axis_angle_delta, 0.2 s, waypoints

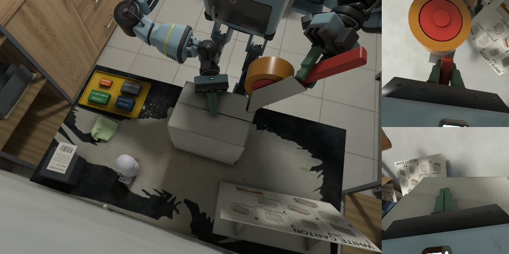R 546 97 1006, 84 48 -25, 50 -87 0, 0. L 524 285 1284, 90 -16 -40, -13 79 -61, 22. Base. Camera 901 201 1727, -35 -19 -92, -43 90 -2

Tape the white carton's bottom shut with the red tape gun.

right position: 0.2 -0.3 -1.1; rotation: -0.61 0.77 -0.19 2.0; gripper: 0.5
left position: 1.7 -11.6 0.2; rotation: 0.99 0.11 -0.03 10.7; gripper: 0.0
base: 0.0 0.0 0.0
